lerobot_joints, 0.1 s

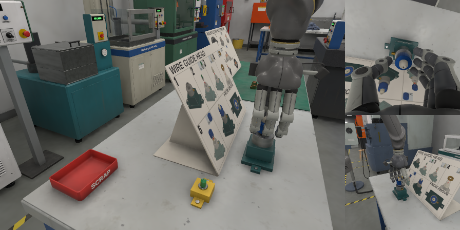R joints 50 25 -11 132 4 28 -127, 256 -338 964, 0 0 -100, 64 77 0, 56, tips 0 -39 175, 30 35 177, 0 40 178, -30 34 177. Torso joints 863. Base. Camera 671 30 1236, -33 -83 -46, -93 37 0
{"j1.pos": 50.1, "j2.pos": 24.7, "j3.pos": -10.7, "j4.pos": 131.9, "j5.pos": 3.9, "j6.pos": 28.0, "j7.pos": -127.0, "grip.pos": 37, "thumb_x.pos": 0.0, "thumb_y.pos": -39.0, "thumb_z.pos": 175.4, "index_x.pos": 30.3, "index_y.pos": 34.5, "index_z.pos": 177.5, "middle_x.pos": 0.0, "middle_y.pos": 40.1, "middle_z.pos": 178.1, "ring_x.pos": -30.3, "ring_y.pos": 34.4, "ring_z.pos": 177.5, "t1.pos": 862.6, "forward.pos": 0.0, "left.pos": 0.0, "turn_left.pos": 0.0}

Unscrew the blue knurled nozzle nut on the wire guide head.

{"j1.pos": 44.2, "j2.pos": 25.2, "j3.pos": -17.3, "j4.pos": 132.1, "j5.pos": 10.5, "j6.pos": 28.6, "j7.pos": -106.3, "grip.pos": 36, "thumb_x.pos": 0.0, "thumb_y.pos": -40.3, "thumb_z.pos": 175.3, "index_x.pos": 30.3, "index_y.pos": 37.0, "index_z.pos": 178.0, "middle_x.pos": 0.0, "middle_y.pos": 38.0, "middle_z.pos": 178.7, "ring_x.pos": -30.3, "ring_y.pos": 37.1, "ring_z.pos": 177.8, "t1.pos": 862.6, "forward.pos": 0.0, "left.pos": 0.0, "turn_left.pos": 0.0}
